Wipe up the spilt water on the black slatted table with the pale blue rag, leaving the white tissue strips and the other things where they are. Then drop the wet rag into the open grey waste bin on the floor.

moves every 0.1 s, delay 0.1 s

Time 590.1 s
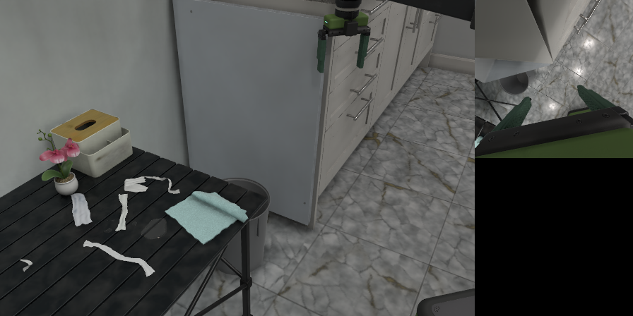C535 R568627550500600500598500522110e582560529

hold
R495500493500499500500
R486500482500496500500
R476500468500494500500
R469500458500492500500
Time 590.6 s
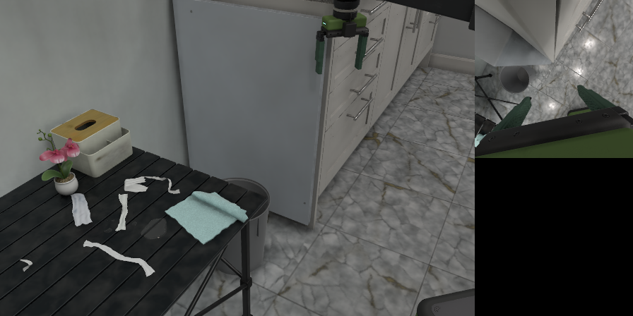C535 R565627546500600500597500524110e581560527

R464500452500491500500
R462500450500490500500
R461500450500490500500
R461500450499490500500
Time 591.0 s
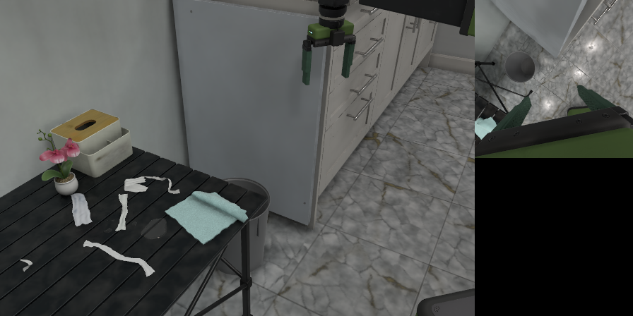C535 R553627529500600501594500535110e571560512

R460500451499490500500
R459500452499490500500
R457500453500490501500
R457500453500490501500
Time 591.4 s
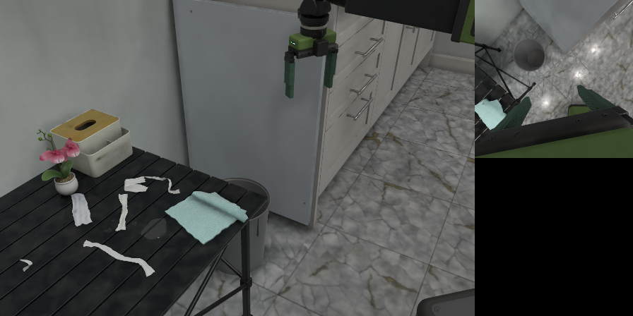C535 R539627512501600500589499546110e559560497

R456500454499490501500
R455500454499490500500
R454500455499490500500
R454500456500490500500
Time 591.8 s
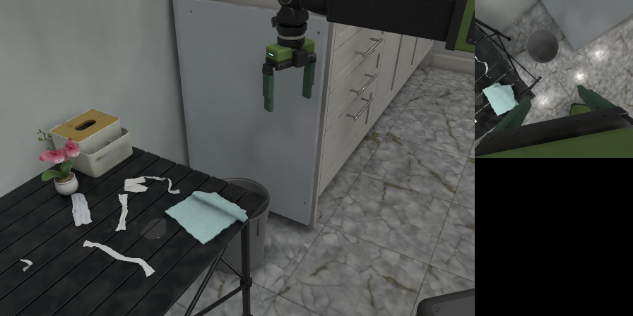C535 R524627495500600500582500557110e546560483

R454500457500490501500
R453500457500490501500
R452500457499490501500
R452500458499490500500
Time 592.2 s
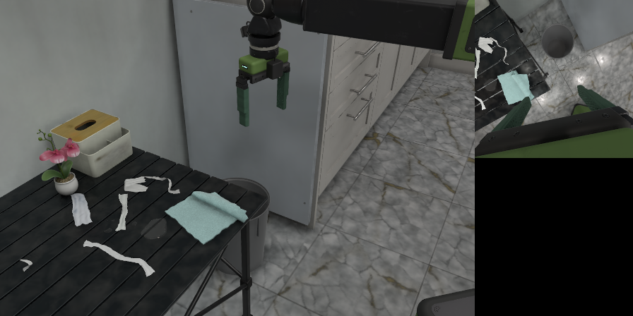C535 R507627480500600501575499566110e531560469

R452500459499490500500
R452500459500490500500
R452500459500490501500
R452500459500490501500
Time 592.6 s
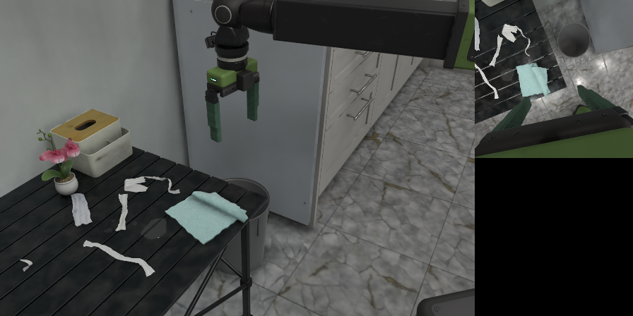C535 R490627465501600500566499575110e515560457

R456500463499491501500
R463500469499493501500
R476500479500495501500
R488500489
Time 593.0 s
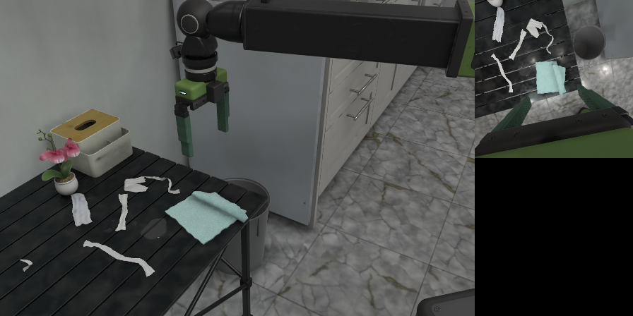C535 R476627452500600500558500581110e501560446

R496500496500499500500
hold
hold
hold
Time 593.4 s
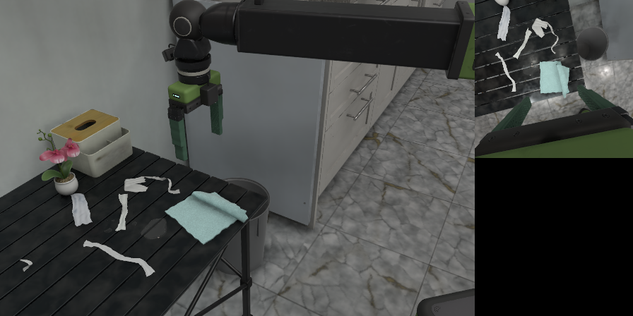C535 R474627450500600500557500582110e498560443

R500501501
R500506501e500506501
R500512500e500512501
R500519500e500519500
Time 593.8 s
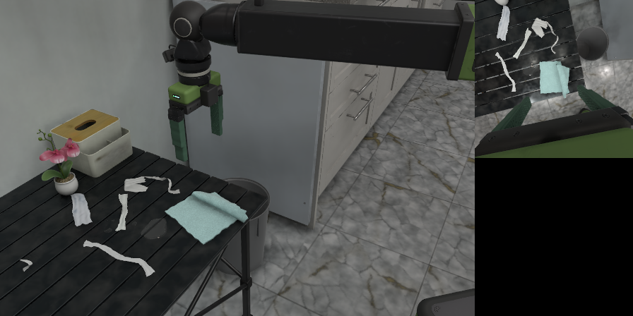C535 R474628450500600500557500582110e498561443

R500525500e500523500
R500531500e500526500
R500534500e500527500
R500533500e500527500
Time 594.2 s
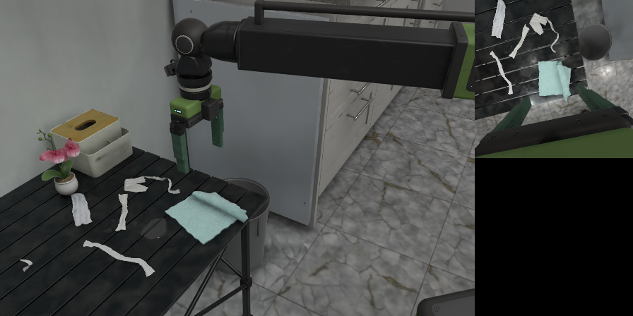C535 R474637450500600500557500582110e498568443

R500534500e500527500
R500533500e500527500
R500535500e500527500
R500534500e500527500
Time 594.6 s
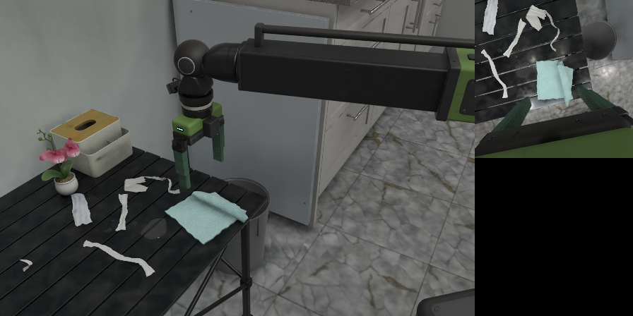C535 R474647450500600500557500582110e498578443

R500534500e500527500
R500534500e500527501
R500533500e500527501
R500533500e500527501
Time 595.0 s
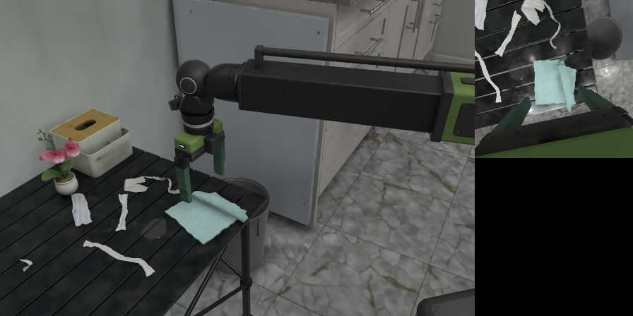C535 R474657450500600500557500582110e498588443

R500534500e500527501
R500533500e500527500
R500533500e500527500
R500531500e500527500
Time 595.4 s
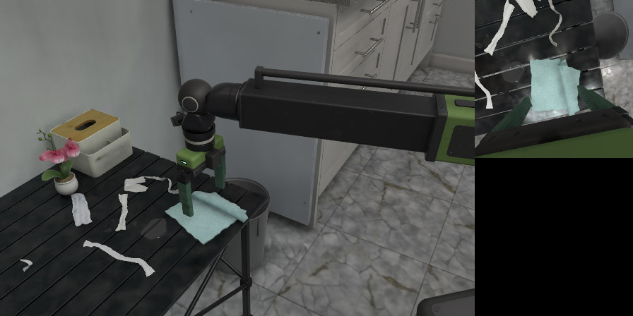C535 R474667450500600500557500582110e498598443

R500527500e500527501
R500520500e500520501
R500511500
hold
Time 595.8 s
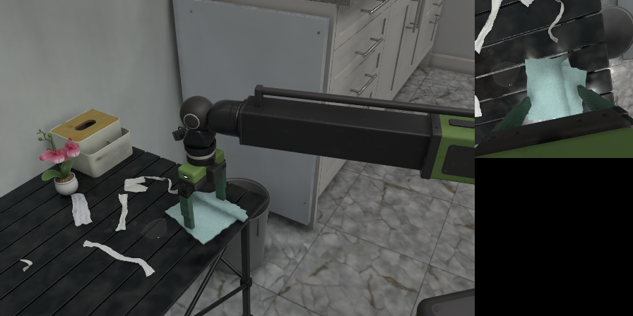C535 R474675450500600500557500582110e498608443

hold
hold
hold
hold
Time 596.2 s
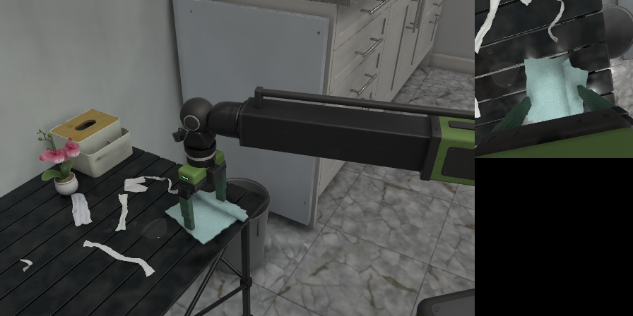C535 R474676450500600500557500582110e498609443

hold
hold
hold
R500501500
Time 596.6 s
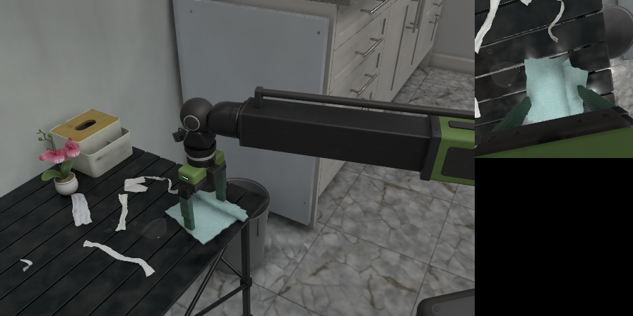C535 R474676450500600500557500582110e498609443

R500502500
R500503500
R500504500
R500505500
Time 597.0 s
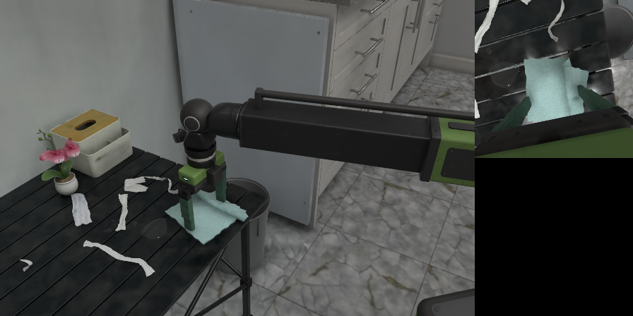C535 R474676450500600500557500582110e498609443

R500505500
R500505501
R500499500e500499500
hold
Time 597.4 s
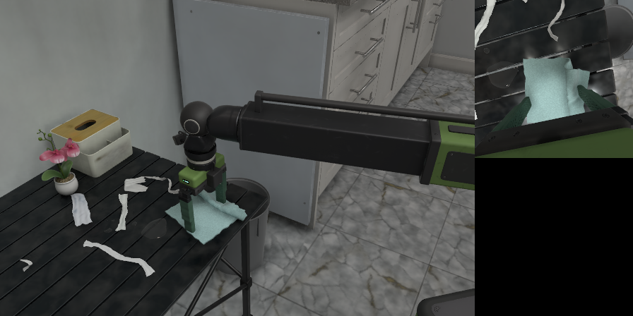C535 R474677450500600501557499582110e498611443

hold
hold
hold
R500500500500500500490
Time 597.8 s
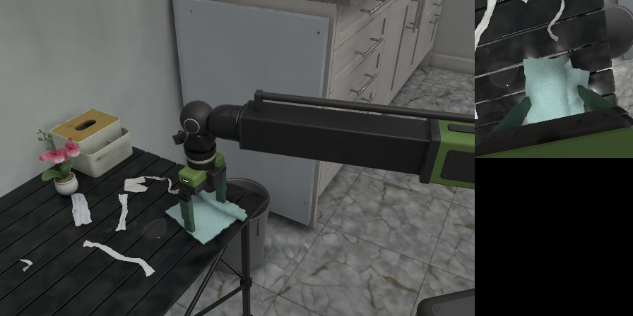C535 R474677450500600501557499582110e498610443

R500500500500500500490
R500500500499500500490
R500500500499500500490
R500500500500500500490
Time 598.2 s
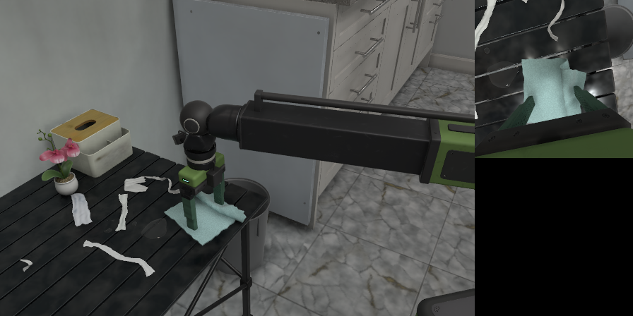C535 R474677450501600500557499582090e498610443

R499500500500500501460
R499500500500500501460
R500500500499500500460
R500500500500500500460
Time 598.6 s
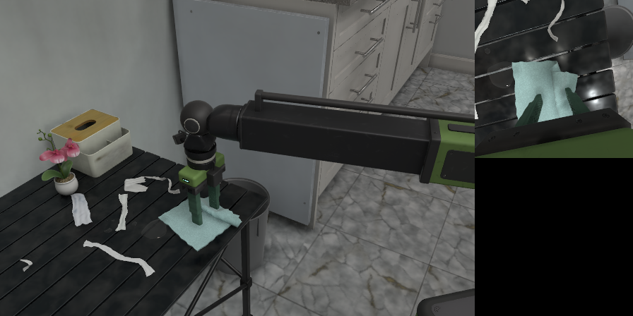C535 R474677450500600501557499582048e498610443

R500500500500500500460
hold
hold
hold
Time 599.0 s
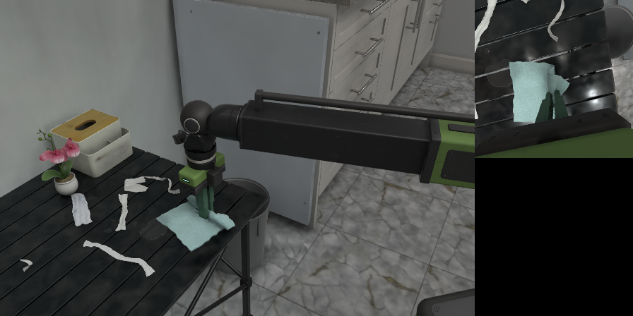C535 R474677450500600501557499582007e498610443

hold
hold
hold
hold
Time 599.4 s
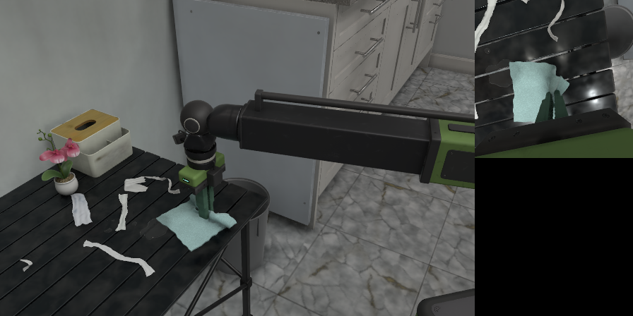C535 R474677450500600501557499582007e498610443

hold
hold
hold
hold
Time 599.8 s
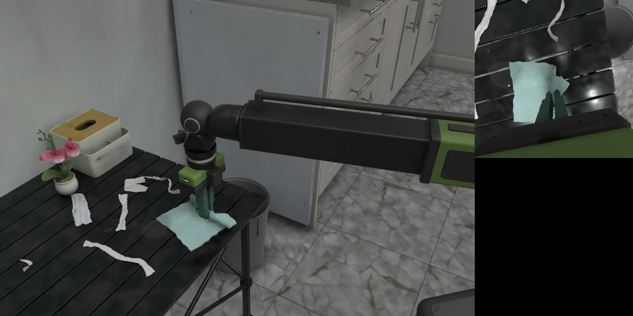C535 R474677450500600501557499582007e498610443

R500498500
R500495500
R500493500
hold
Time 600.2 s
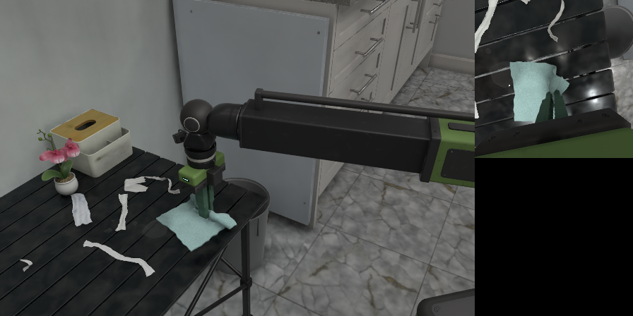C535 R474676450500600501557499582006e498609443

R500498500
hold
hold
hold
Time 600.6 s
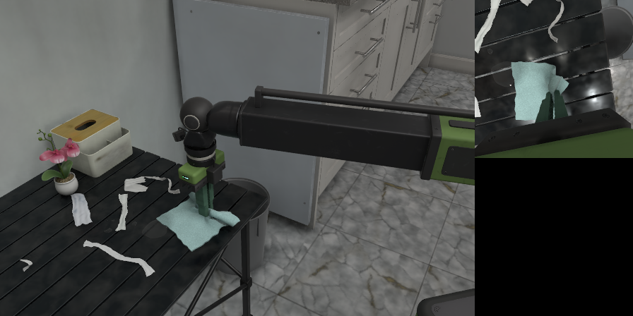C535 R474675450500600501557499582006e498608443

hold
hold
R499500500500500500540
R498500499499500500540
